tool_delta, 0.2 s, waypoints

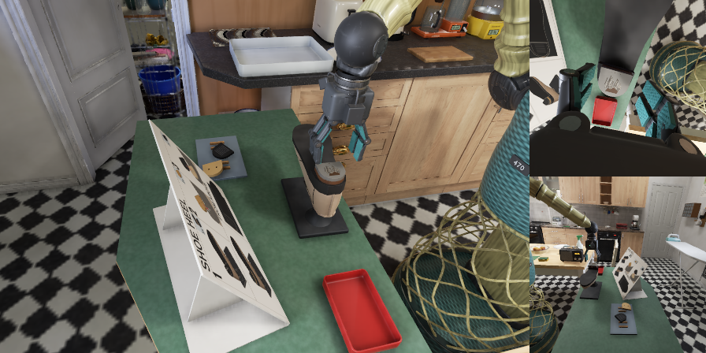R 165 405 568, -1 100 0, 99 1 16, 78. Camera 636, 2 65 76, 100 -3 0

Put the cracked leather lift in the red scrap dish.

R499499504
